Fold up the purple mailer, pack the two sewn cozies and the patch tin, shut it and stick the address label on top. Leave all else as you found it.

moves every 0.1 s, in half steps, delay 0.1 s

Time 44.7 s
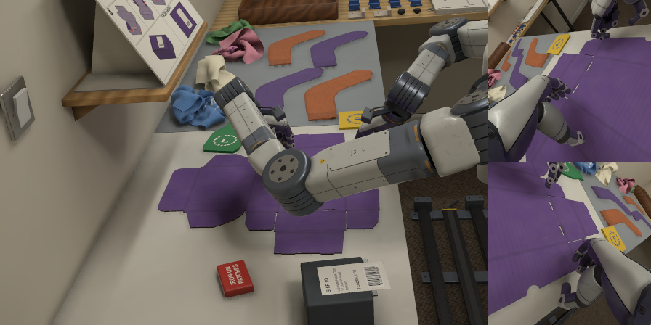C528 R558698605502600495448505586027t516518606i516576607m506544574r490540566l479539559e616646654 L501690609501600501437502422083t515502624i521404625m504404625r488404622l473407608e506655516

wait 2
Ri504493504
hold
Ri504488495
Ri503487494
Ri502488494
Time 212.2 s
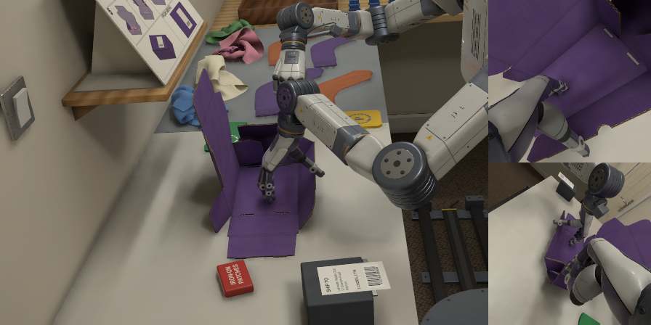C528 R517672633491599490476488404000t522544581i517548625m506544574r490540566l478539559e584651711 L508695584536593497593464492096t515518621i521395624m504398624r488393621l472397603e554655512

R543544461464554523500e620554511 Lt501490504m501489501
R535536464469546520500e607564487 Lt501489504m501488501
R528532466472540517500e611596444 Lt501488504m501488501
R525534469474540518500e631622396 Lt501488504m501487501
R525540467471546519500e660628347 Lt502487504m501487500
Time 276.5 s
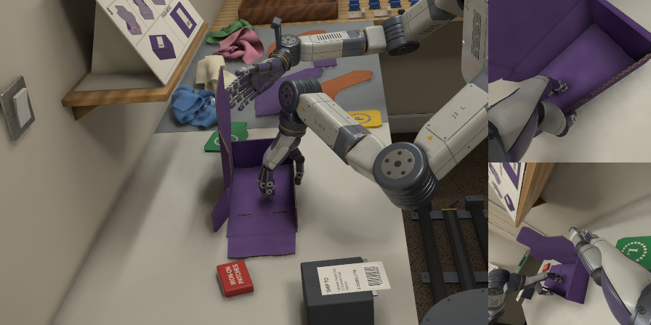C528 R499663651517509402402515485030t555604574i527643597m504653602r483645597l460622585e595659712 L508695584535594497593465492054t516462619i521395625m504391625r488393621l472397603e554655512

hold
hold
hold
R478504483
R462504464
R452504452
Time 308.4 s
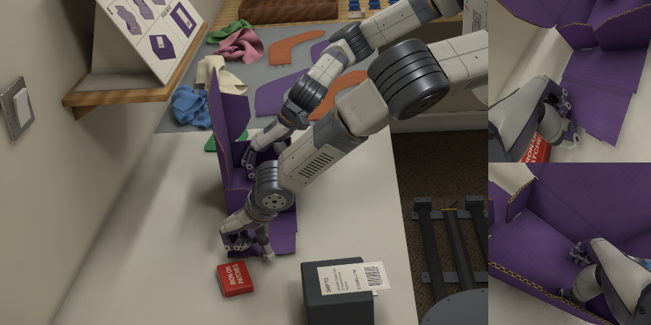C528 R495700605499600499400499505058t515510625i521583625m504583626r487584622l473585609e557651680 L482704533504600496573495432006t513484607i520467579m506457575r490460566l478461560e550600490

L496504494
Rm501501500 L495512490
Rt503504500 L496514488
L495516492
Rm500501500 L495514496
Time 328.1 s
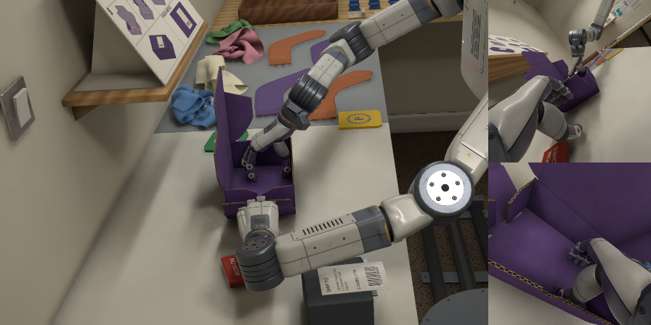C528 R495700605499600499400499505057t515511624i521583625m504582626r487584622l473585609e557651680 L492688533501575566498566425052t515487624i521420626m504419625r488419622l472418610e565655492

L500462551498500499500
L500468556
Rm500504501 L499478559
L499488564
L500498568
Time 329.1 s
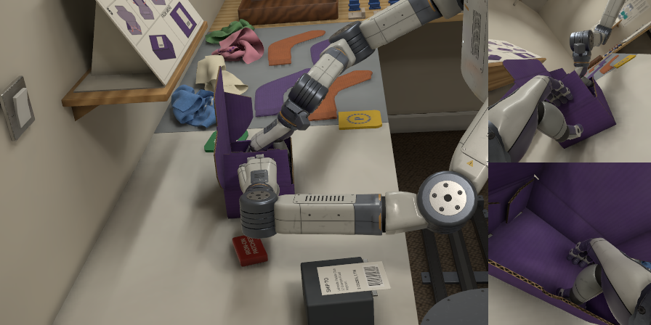C528 R495700605499600499400499505057t515511624i521583625m504583626r487584622l473585609e557651680 L494682562502572569498569428051t515487624i521421625m503420626r488419622l472418610e567662498

Rt503502500 L497522535480498501500e497494497
L497522537466500500500i501498500m501499500e490484492
L499524538455500500500
Rm500503501 L498526533455500500500m500498500
Ri499499500 L498528527459500502500m500499500
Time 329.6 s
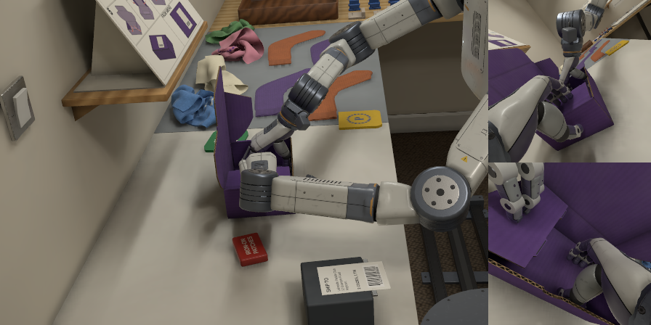C528 R495700605499600499400499505058t515511624i522584625m504584625r487584622l473585609e557651680 L494687570501588548498548412053t515487624i522419625m504419625r488419622l472418610e564659497

L497526518472500500500i499500500
Rm500502501 L496516509485500501500
Rt504501501
hold
Li500501500m499501500
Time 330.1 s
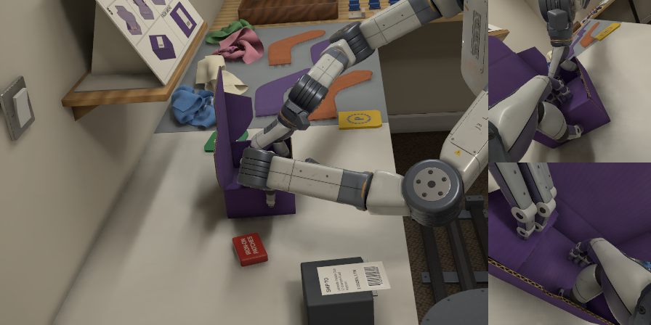C528 R495700605499600499400499505057t515511624i521583625m504584625r487584622l473585609e557651680 L495690572500593536497536407053t515487624i521419625m504418625r488419622l472418610e562657497

L494508500498500499500t500494500i501500500m499500500r500506500l500505500
Rm500502501 L496514500490500498500t500496500i500502500m500501500r500505500
L495520502481500499500t501493499i500504500m500502500
L495524502475500499500t501494499i500505500m500503500r500501500l500502500
L495524502475500499500m500503500r500501500
Rm500502501 L497522503475500499500t500495500i500504500m500503500r500502500l500502500
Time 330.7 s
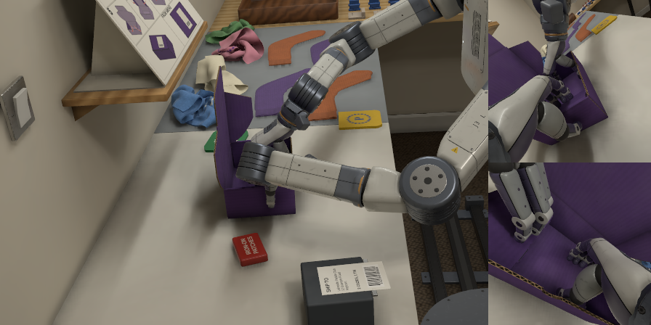C528 R495700605499600499400499505057t515511624i521583625m504583625r487584622l473585609e557651680 L494693571500597524498524403044t515481624i521422625m504420625r488424622l472423610e560655498

L497518503474500501500i500504500m500503500l500503500
Rm500501501 L497518503474500501500r500502500
Rt503501501 L496516500478500500500t500495500i500504500m500503500r500502500l500503500
L496512500487500500500t500494499i500505499
Lt500493499m500503500l500502500
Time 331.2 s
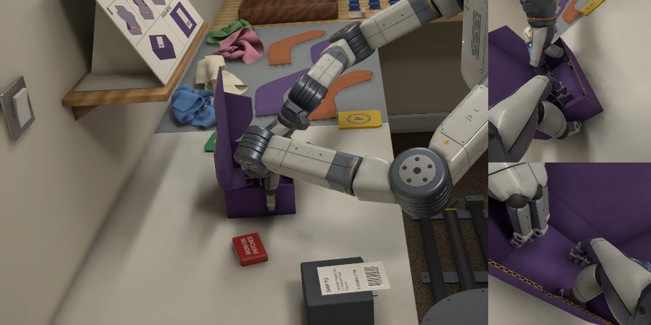C528 R495700605499600499400499505057t515511625i521583625m504583625r487584622l473585609e557651680 L494696571500600505498505400036t515477624i521426625m504424625r488426622l472426610e557652500

L496506500498500499500t500492498i500506499m500503499r500502500l500503500
Lt500491498m500503499
Lt500490498i500506499m500503499
Lt501489498i500506499m500503500r500502500
Lt501488498
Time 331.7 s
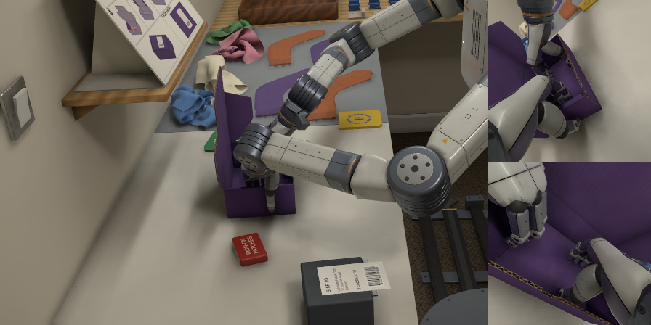C528 R495700605499600499400499505057t515511625i521583625m504583625r487584622l473585609e557651680 L494697570500600503498503400031t515474623i521429625m504428624r488428622l472430610e557652500

Lt501487497i499507499m500503500r500502500l500501500
Rt503501500 Lt501485497i499507499m500504500r500502499l500502500
Lt501484496i499508499m500504499r500502499
Lt501483495i500508498m500504499r500502500l501502500
Lt501482495i500508498m500504499r500501500l501503500
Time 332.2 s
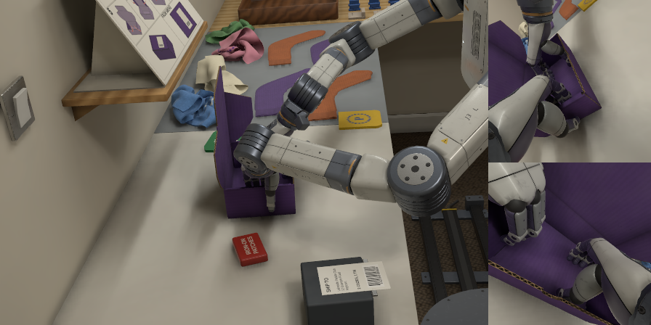C528 R495700605499600499400499505057t515510625i521583625m504583625r487584622l473585609e557651680 L494697570500600503498503400024t515472623i521433625m504432624r488431621l472431610e557652500

Rt503502500 Lt501481495i500508498r500501500
L496498505504500506500t501480494i500509498r500502500
L497492503506500513500t502478493
L497488501509500516500t502478492i500510497m500504499
Rm500502501 L498484499510500519500t502475491i499512496m500506498r500503500l500502500
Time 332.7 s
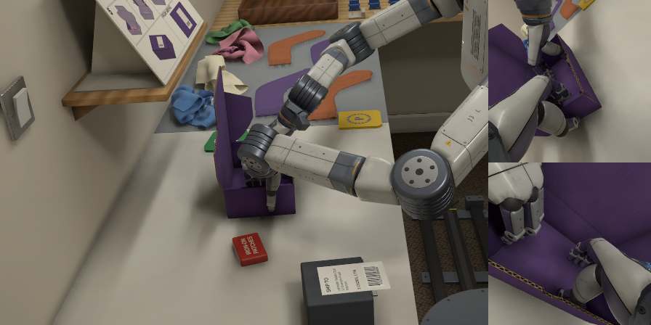C528 R495700605499600499400499505058t515510624i521583625m504583625r487584622l473585609e557651680 L494696570495600504498504400022t515470624i521434625m504433624r488433621l473434610e558652498

L498480499510498519500t502475491i499513496r500503499
Rt503503501 L499476497510498519500t502474490i499514496m501506498e520496469
Rm500503501 L499474497508498518500t502473490i499515496m501507498r500503499l500501500
Ri501500500 L498476495507500520500t502472489i499516495m501508498l500501500
Rt503503501 L500482496508500518500t502472489i499516495m500508498l500502500
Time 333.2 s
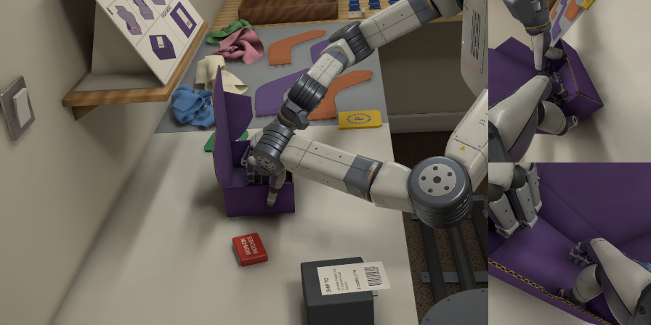C528 R495700605499600499400499505058t515510624i521583625m504583625r487584622l473585609e557650680 L494692569479597511498511401015t515467623i521437625m504436624r488436621l473436609e564653491

L501484496508500518500t503472488i500516495m500507498r500502500l500503500
L501484496508498518500t503474489m500507498
L500484496508498518500t502480492i500513496m500506498r500501500
Rt501500500m501502501 L497488497506500513500t500487495i499509497m500503499
Lt499493498i499506499m500501500
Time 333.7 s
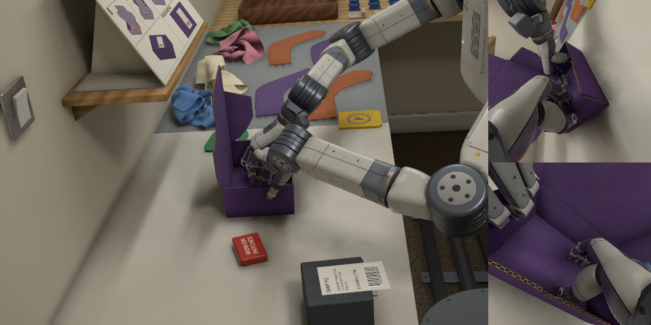C528 R495700605498600499400498505055t517513625i521583625m504584625r487584622l473585609e557651680 L494688567463591517496517402010t515463623i521439625m504439624r488438621l473439609e571654485

Rt500499500i499500500 L498500499500500500500t499497499i500504499r500499501
Lt499499500i500502499m500499500
Rt499498500m500501501 Lt500499500i500502499
Lt501500500i500502499
Rt498497500 Lt501500500
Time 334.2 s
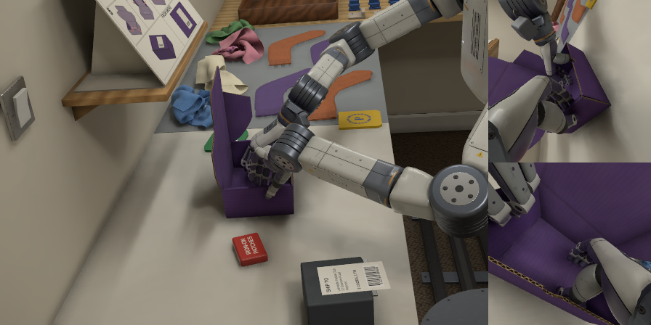C528 R495700605499600499400499505056t517513624i521583625m504584625r487584622l473585609e557651680 L494688568463591518496518402014t514466624i521436625m504437624r488437622l473439609e571654485

Lt501501500i500502499
Lt500501500m500500501
Rt498496500 Lt500494498i500506498m500501500r500501500
Rm500501500 Lt502484495i499511497m500504499r500502499
Rt497496501 Lt503477491i499515496m500506498r500503499
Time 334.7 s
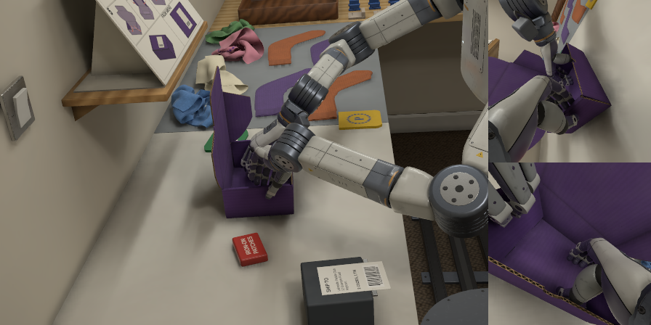C528 R494700605498600499400498505056t517512624i521583625m504583625r487584622l473585609e557651680 L494688568463591518496518402013t515465623i521436625m504437625r488438621l473439609e571654485

Rt497496501 Lm500506498
Lt502484494i500512496l500501500
Rt497495501m500500501 Li500512496m500506498
L497504501
Rt496494501 Lt503485494
Rt496494500
Lt503482493i499513496r500502500
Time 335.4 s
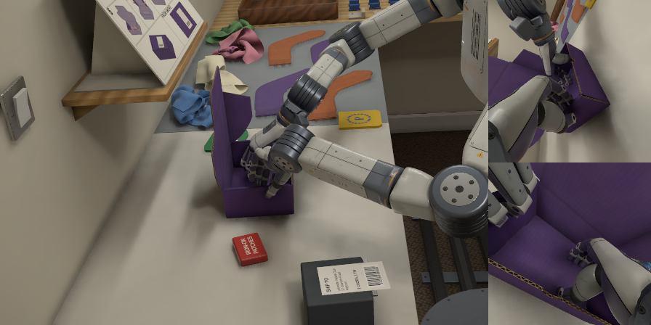C528 R494700605499600499400499506056t516512625i521583625m504583626r487584622l473585609e557651679 L494688567463591518496517402007t514461622i521439625m504439624r488440621l473440609e571654485

Rt496493500 Lt503481492i499513495m501506497
Rt496493500 Lt504476489i499516494m501508497r500503499
Lt505469483i499521491m501510495r501504499
Lt506468483r501505498
Rt495493499 Lt506467482i499522490m500511495l500501500
Rt495492499m501501500 L497506501
Lr500504499
L497508501
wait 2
L497506501499498508500t504476489i500516494m501508497r501503499
Rt494492500 L499506502500496517500t501493498i500505499m500502500r500501500
L499506502502494524500t500501500i500499500m500499500r500499500l500499500
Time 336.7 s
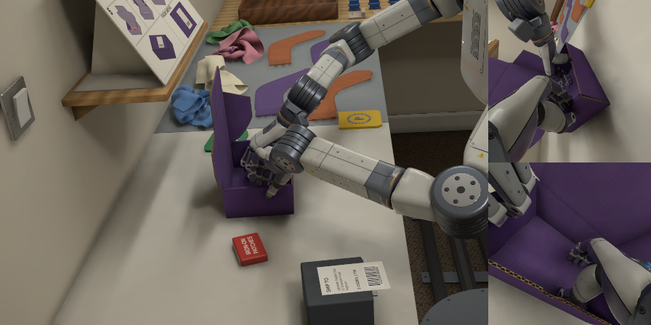C528 R494700605499600499400499506056t516511624i521583625m504583625r487584622l473585609e557651679 L494688567458589517496517402008t514462623i520439625m504439625r488440621l473441609e573655484

Rt494491500 L499506502502496524500t500502500i500498500m500498500r500497500l500497500
L497508501500496522500
Rm500501500 L496512500500496517500r500498500
Rm500501501 L496514499500496513500
L496516499500498513500
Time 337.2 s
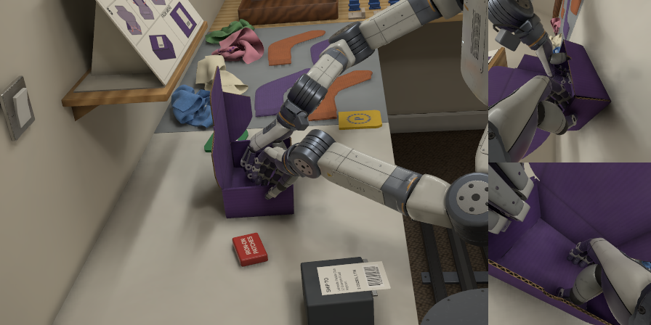C528 R494700605499600499400499506056t515512624i521583625m504583625r487584622l473585609e557651679 L494689568443581516496517402014t514465623i520435626m504436625r488437621l472438609e578657481

Rt494490500m499501501 L496518499500498513500i499502499
L494518498500498513500t501498499
L494518498500498513500i500503499m499500499
L494516498500498511500t502502501i501501500m499500500r500503500
L496514500500498506500t502497500i501504499m500502500
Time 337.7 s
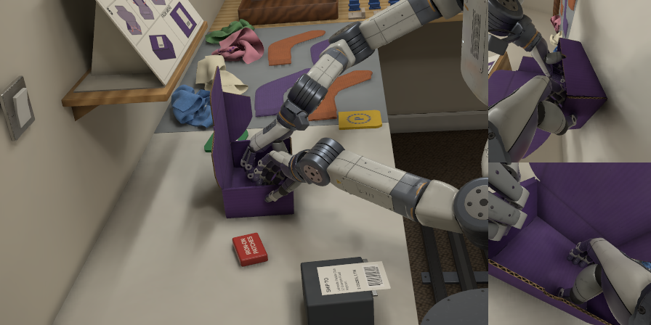C528 R494700605499600499400499506056t515512624i521583625m504583626r487584622l473585609e557651679 L494691568435575516496517402014t514464622i520435625m503436624r487437621l472438609e580659481

Lt502488497i501508498m501505499r500502500
Rt494489499 Lt503479492i500513496m501507498r500503499
L494508498500500500500t502483493i500510497m501505498
Rm500502500 Lt502487496i500508498m500504499
Rt494489500 Lt501491497i500507499r501502500
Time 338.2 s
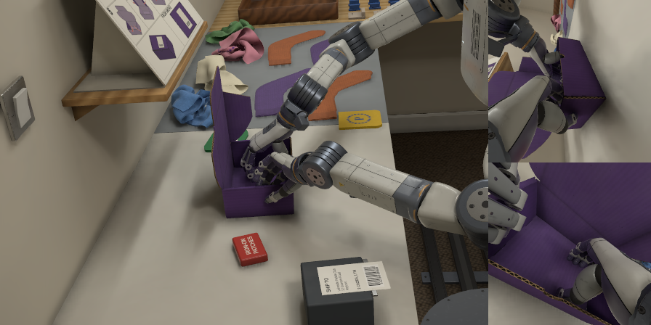C528 R494700605499600499400499506056t515511624i521583625m504583625r487584622l473585609e557651679 L494691568434573516496518402012t515463623i521436625m504436625r487438621l472438609e582659481

Lt501493498i500506499m500503499
Rt494488500 Lt502483494i500511497m500506498r501503499
Rt494488499m501500500 Lt504471486i499518494m501509497r500505498
Rt497492499i500499500 Lt505466482i499521492m501511496r500506498
Rt499505499i500495500m500497499 L496506499t505465481m501512495r500505498l500501500
Rt500514498i500492499m500495499
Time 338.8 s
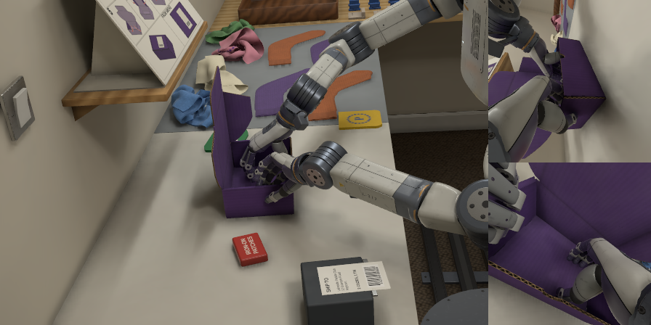C528 R494700605499600499400499506057t515511624i521583625m504584625r487584622l473585609e557651679 L494691568433573516496518402011t515463623i520436625m504437625r487439621l472438609e582659480

Rt500515499m500494500 L494504498
Rt500510499i500497500m500497500 L494502498i500521491
Rt500505500i500501501m500500501
Rt500503500i500504501m500501501 L496500500
Rt499501501 L496500499
Rt499500500i500505500
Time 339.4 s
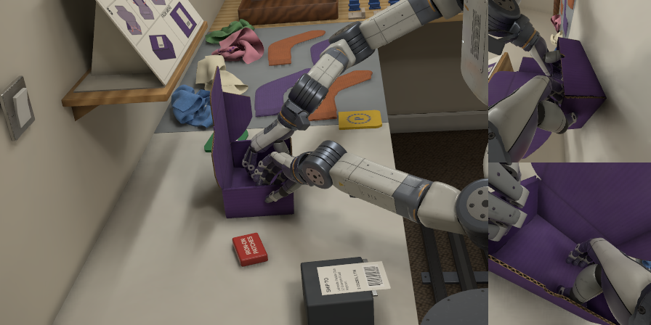C528 R495700605499600499400499505048t516515624i520576625m504580625r487584622l473585609e557651680 L494691568434573516496517402011t516463623i522436625m504437625r487439621l472439609e581659481

Rt499499500i500505500m500502500 L496500499
Ri500504500
Rt499499501
Rm500503501
Rt499499501i500504501 Lt503473487i498516494m500509496r501504499
L496500500497500492500t501490497i499506499m500503499r500501500
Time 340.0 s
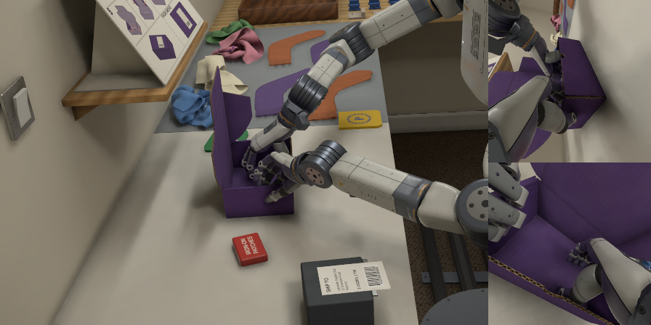C528 R495700605499600499400499505052t516514624i521580625m504581625r487584622l473585609e557651680 L494691568434573516496517402011t516463623i522436625m504437625r487439621l472439609e581659480

Rt499498500 L494498500493500485500t500501500i500499500m500499500r500499500l500499500
L493498502490502481500t500503500i501497500m500497500r500497500l500496500
L493500502491502479500t500504500i501495500m500495500r500495500l500494500
L492502503491502479500t500510500i500494500m500493500r500493500l500491500
L492502503491502479500t499510501i499495500m500494500l500492500
